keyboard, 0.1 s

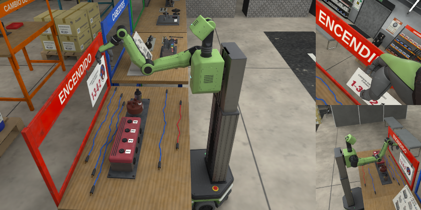R -358 698 1429, -12 99 -5, -99 -12 -12, 49, tips 15 15 125, 21 79 125, 4 79 125, -12 79 122. Base. Camera 1149, -2 59 81, 100 3 0

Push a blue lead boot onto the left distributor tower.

> a1 f8
